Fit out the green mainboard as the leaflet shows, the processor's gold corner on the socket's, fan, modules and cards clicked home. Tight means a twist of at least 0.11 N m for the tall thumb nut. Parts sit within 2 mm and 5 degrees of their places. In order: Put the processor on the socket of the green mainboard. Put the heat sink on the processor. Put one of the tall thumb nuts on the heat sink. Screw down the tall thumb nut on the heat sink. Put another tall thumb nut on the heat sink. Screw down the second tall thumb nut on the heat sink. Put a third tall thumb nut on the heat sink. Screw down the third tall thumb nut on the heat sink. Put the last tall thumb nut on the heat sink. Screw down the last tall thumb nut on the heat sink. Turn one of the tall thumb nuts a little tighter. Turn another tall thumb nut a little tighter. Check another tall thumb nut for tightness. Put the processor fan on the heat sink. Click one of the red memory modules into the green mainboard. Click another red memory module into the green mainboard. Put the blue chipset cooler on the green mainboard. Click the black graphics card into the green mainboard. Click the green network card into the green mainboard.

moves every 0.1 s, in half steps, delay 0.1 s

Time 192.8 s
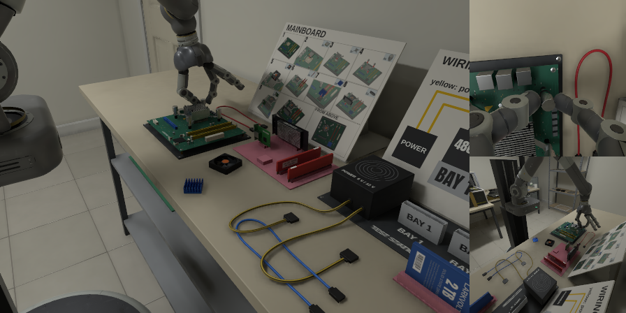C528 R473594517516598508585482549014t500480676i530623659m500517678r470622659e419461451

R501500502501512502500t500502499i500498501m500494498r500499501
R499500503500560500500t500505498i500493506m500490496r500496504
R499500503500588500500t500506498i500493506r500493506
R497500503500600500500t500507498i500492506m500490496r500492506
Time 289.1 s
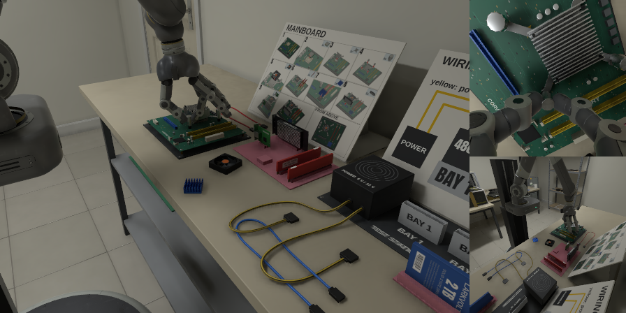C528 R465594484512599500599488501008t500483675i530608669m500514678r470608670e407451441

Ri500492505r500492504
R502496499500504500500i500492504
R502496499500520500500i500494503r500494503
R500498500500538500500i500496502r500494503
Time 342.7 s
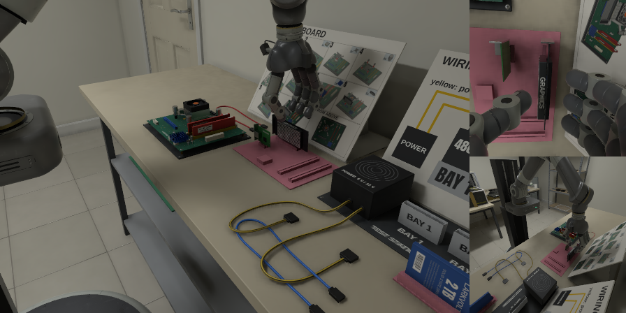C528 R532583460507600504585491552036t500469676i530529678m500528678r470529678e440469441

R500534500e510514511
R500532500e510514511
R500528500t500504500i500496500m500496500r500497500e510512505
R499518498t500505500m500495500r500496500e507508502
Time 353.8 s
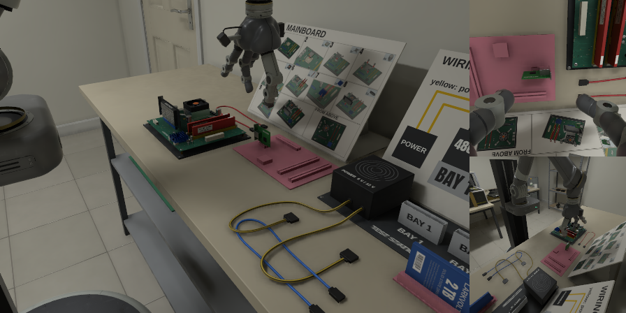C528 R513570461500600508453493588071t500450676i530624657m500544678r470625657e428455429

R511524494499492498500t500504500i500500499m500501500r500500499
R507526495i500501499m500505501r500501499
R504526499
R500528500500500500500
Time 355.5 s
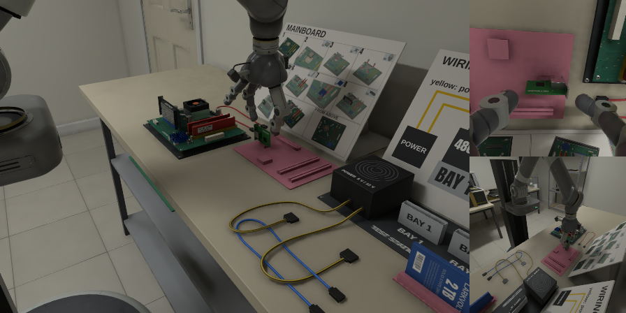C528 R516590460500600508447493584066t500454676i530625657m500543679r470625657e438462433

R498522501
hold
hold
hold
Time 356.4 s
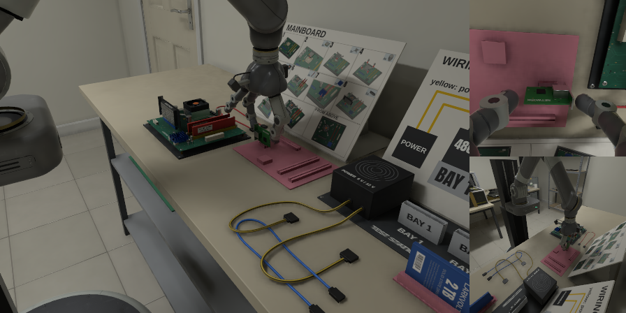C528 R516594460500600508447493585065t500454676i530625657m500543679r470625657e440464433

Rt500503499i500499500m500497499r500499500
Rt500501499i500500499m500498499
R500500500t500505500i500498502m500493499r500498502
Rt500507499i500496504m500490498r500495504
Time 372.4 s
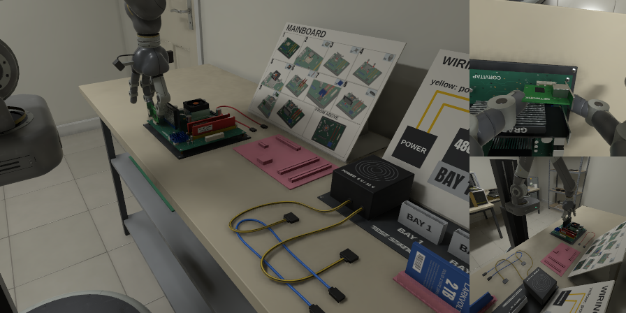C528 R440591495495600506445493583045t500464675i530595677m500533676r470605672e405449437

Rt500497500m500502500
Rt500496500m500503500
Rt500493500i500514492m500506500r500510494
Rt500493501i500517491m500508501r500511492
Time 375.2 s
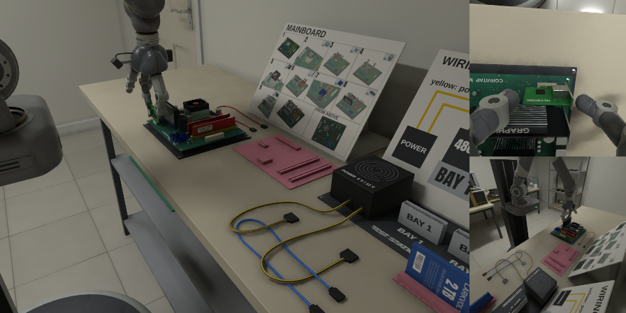C528 R439590495495600505448493585066t500454676i530624657m500543678r470624657e403448436

Rt500504500m500496500
Rt500512500m500488500
R500500500t500503500i500498501m500496500r500499501
Rt500502500i500501500m500498500r500500499
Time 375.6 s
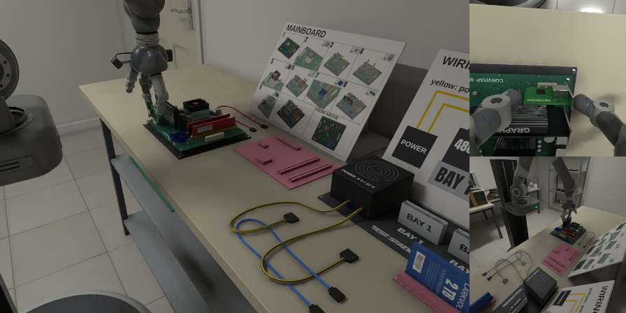C528 R439589495495600505448493585054t500460676i530624657m500537678r470624657e403448436

Rt500501500m500499500
Rt500505499i500498502m500493499r500498502
Rt500507499i500493506m500491499r500495505
Rr500492506
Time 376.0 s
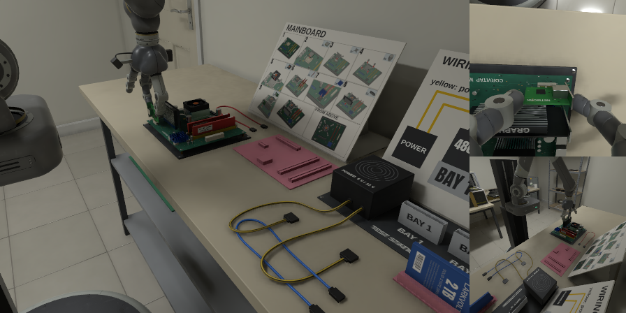C528 R439589495495600505448493585051t500461676i530623658m500536678r470624657e403448436

Ri500492506r500493506
Ri500492506m500493498r500492506
Ri500492506r500492506
Ri500492505
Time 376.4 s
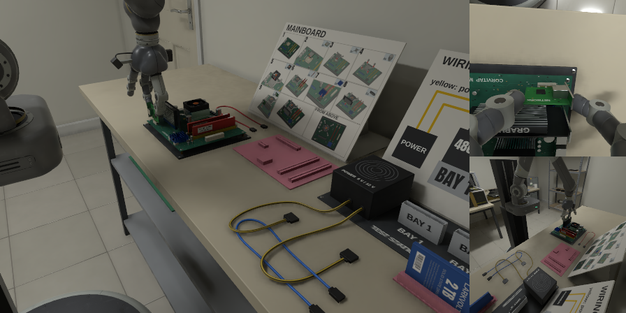C528 R439590495495600505448493585050t500461676i530614665m500535678r470615665e403448436

Ri500492505r500494504
Ri500492505m500493499r500495503
Ri500492504
Rt500508499i500496502m500489498
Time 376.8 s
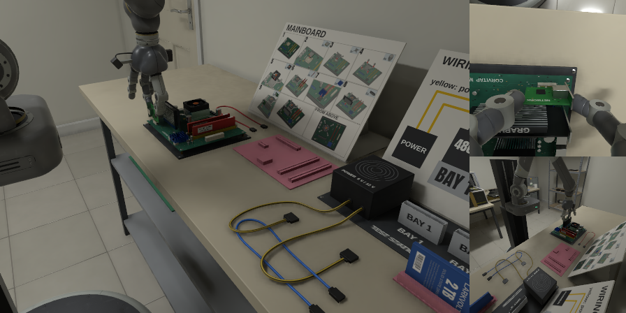C528 R439590495495600505448493585050t500461676i530605671m500535678r470607670e403448436

Rt500518496i500501499m500474493
Rt500528491i500502499m500459484r500498501
R500504500t500531489i500498501m500455480r500496502
R500508500t500532489i500495503m500455480r500495502
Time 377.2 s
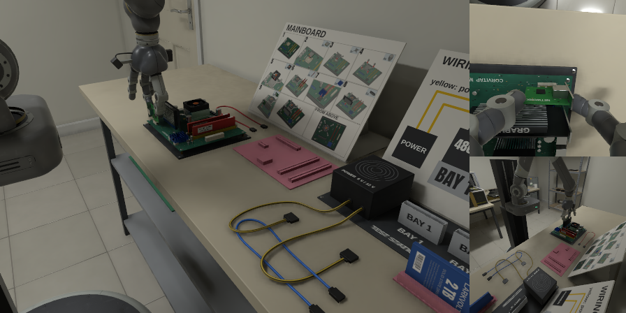C528 R439590495495600505448493585048t500463676i530603672m500534678r470605671e403448436

R500510500i500494503r500495503
R499512498i500495503r500494503
R499516498i500496502r500494503
R497518499
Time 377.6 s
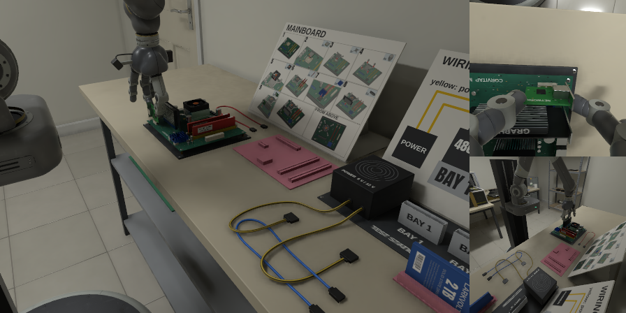C528 R439590495496600506447493585047t500463675i530597675m500534677r470599675e404448437

hold
hold
R498510501
R498504501
R497504499500502500500
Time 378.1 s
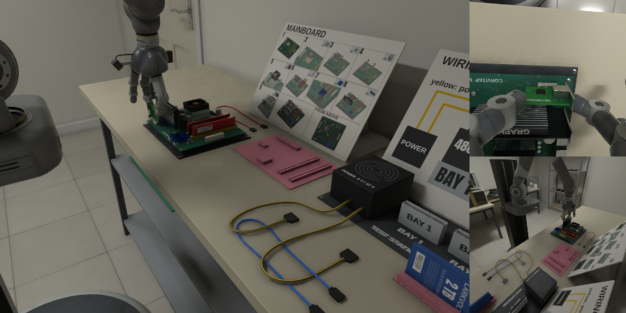C528 R439590495496600506447493585047t500463675i530595676m500534677r470596676e404449437

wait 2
R500502500
Rt500524493m500465488r500499500
R498500501t500508498m500487497
Rt500499500m500501500r500501500
Rt500498500m500502500r500501500
R500502500t500497500m500503500
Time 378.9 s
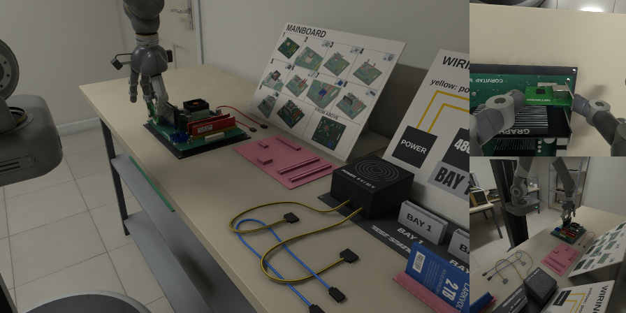C528 R439590495496600506448493585051t500461676i530595676m500535678r470596676e403448436

Rt500497500m500503500
Rt500494500i500514492m500506500r500514492
Ri500519489r500517490
Rt500497500i500522486r500519489
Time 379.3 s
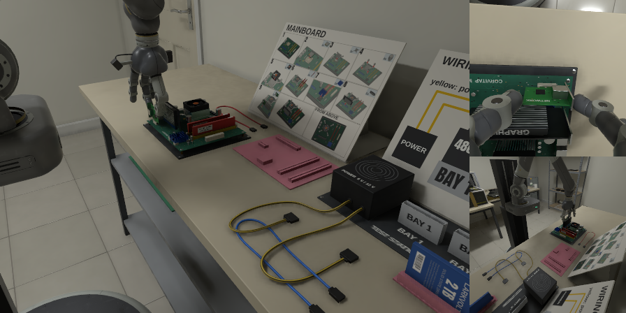C528 R439590495496600506448493585059t500457676i530601673m500540678r470602673e403448436

Ri500517488r500516489
R500496500i500511492r500512491
R500476500i500507494r500507494
R500454500
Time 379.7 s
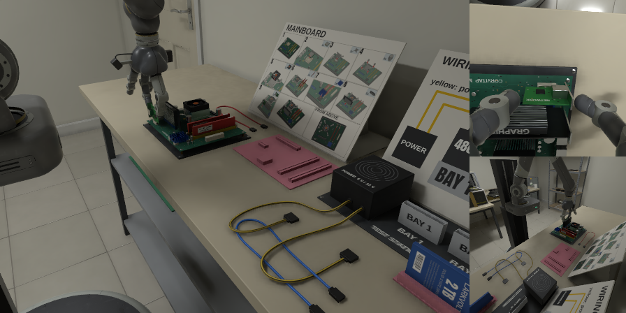C528 R439589495496600506448493585063t500455676i530622659m500542678r470620661e403448436

R499436498i500502498r500503497
R499428496t500496500m500505500
R499418490497500499500t500487500m500513500r500503497
R494412479495500498500r500504496
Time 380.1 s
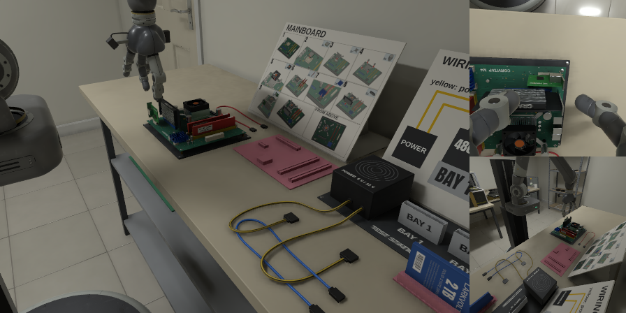C528 R439575494496600506448493585066t500454676i530625657m500544678r470621660e399445428

R490416467492500496500
R490426461492500496500t500495500m500504500
R492442467492500496500
R494460477
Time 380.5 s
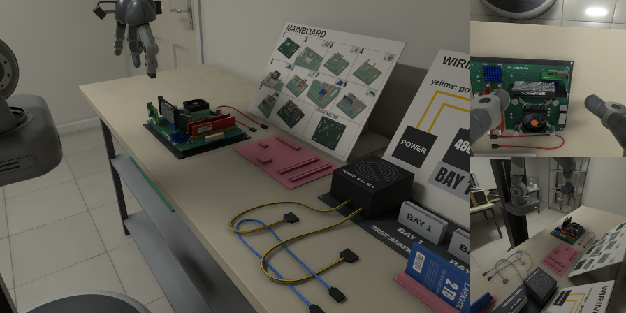C528 R437557487499600502448498585088t500443676i530625657m500555678r470622660e391441413

R496480489
hold
hold
hold
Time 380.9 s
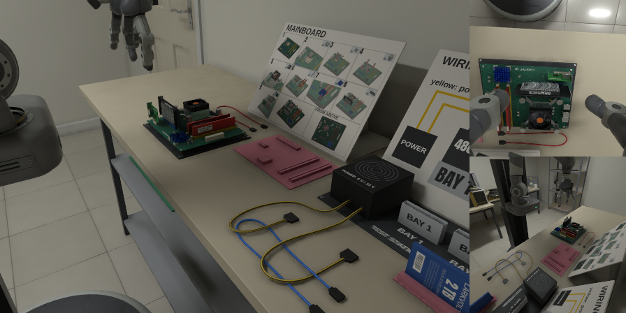C528 R437553484500600501448499585089t500443676i530625657m500555678r470622660e389440409

hold
hold
hold
hold
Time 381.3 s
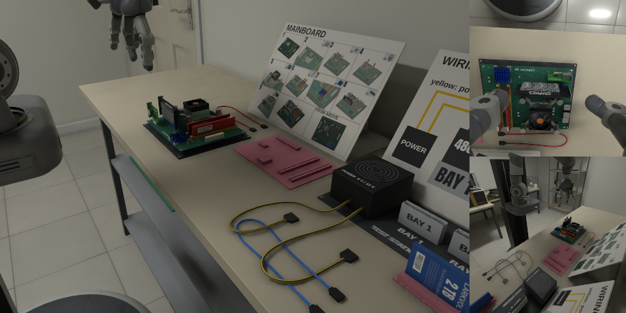C528 R437553484500600500448500585089t500443676i530625657m500555678r470622660e389440409

hold
hold
hold
hold
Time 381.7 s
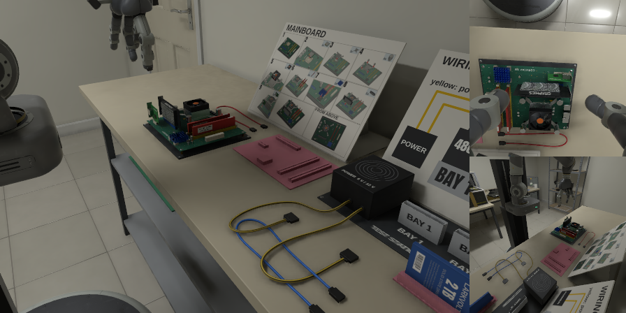C528 R437553484500600500448500585089t500443676i530625657m500555678r470622660e389440409

done
